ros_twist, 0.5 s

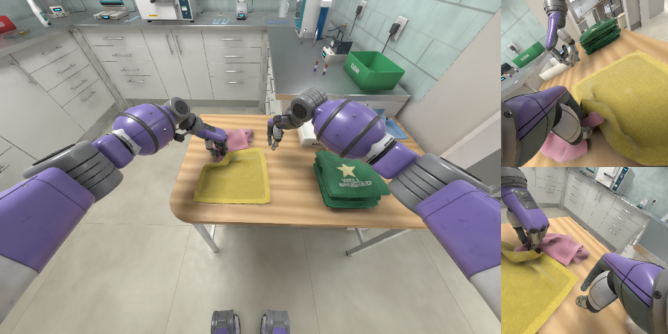R 610 -81 876, -15 9 -98, 94 33 -11, 3, tips 15 34 124, 16 60 125, 6 43 74, -10 40 66. L 611 122 823, -3 -1 -100, -24 97 0, 0, tips 16 -37 123, 16 -58 124, 7 -45 63, -10 -44 56. Base. Head 0 52. Camera 160 0 1311, 62 0 -78, 0 -100 0

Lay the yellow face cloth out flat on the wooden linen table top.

right_twist: {linear: {x: 0.000, y: 0.000, z: 0.000}, angular: {x: 0.00, y: 0.00, z: 0.00}}
right_gripper: {position: 0.004}
right_thumb: {thumb_x: 0.000, thumb_y: 0.000, thumb_z: 0.000}
right_index: {index_x: 0.000, index_y: 0.000, index_z: 0.000}
right_middle: {middle_x: 0.000, middle_y: 0.000, middle_z: 0.000}
right_ring: {ring_x: 0.000, ring_y: 0.000, ring_z: 0.000}
left_twist: {linear: {x: 0.038, y: 0.042, z: -0.003}, angular: {x: 0.00, y: 0.00, z: 0.00}}
left_gripper: {position: 0.000}
left_thumb: {thumb_x: 0.000, thumb_y: 0.000, thumb_z: 0.000}
left_index: {index_x: 0.000, index_y: 0.000, index_z: 0.000}
left_middle: {middle_x: 0.000, middle_y: 0.000, middle_z: 0.000}
left_ring: {ring_x: 0.000, ring_y: 0.000, ring_z: 0.000}
cmd_vel: {linear: {x: 0.000, y: 0.000}, angular: {z: 0.000}}
head: {pan: 0.00, tilt: 0.00}
